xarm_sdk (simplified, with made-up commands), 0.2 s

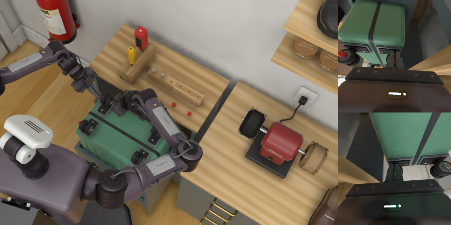R 508 -50 827, 16 55 -82, -96 27 0, 3. L 535 46 825, -16 -59 -79, 96 -26 0, 4. Base. Camera -173 -445 2448, 40 9 -91, 28 -96 3
right.set_servo_cartesian([508.0, -50.2, 827.0, -179.9, 34.9, -105.6])
right.set_gripper_position(25)
left.set_servo_cartesian([535.3, 45.8, 825.0, 179.9, 37.4, 74.6])
left.set_gripper_position(28)
base.move(0.0, 0.0, 0.0)

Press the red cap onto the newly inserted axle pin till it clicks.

right.set_servo_cartesian([509.1, -45.8, 828.2, -179.8, 35.6, -105.5])
right.set_gripper_position(51)
left.set_servo_cartesian([534.2, 43.3, 825.1, 179.9, 37.8, 74.5])
left.set_gripper_position(53)
